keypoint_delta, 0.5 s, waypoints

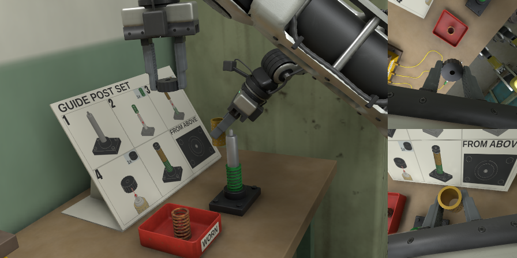R 29 316 930, -69 71 16, 23 0 97, 32. L -54 132 656, 0 100 0, 99 0 -17, 36. Camera 454, -3 31 95, 100 9 0

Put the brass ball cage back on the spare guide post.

R519410409508501538494501475 L501500500465499505533499494
